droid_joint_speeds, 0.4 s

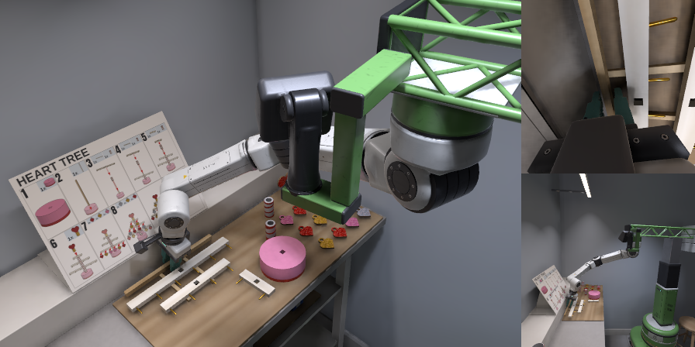R joints 26 73 -109 60 -111 55 -36, 935 74 31, 28 -4 -96, -95 14 -28, 22. Torso joints 503. Base. Camera 169 640 962, 50 -64 -58, -81 -59 -4

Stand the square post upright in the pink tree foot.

[-0.01, 0.00, 0.00, -0.01, 0.00, 0.00, 0.00, 1.00, 0.000, 0.000, 0.000, 0.000]
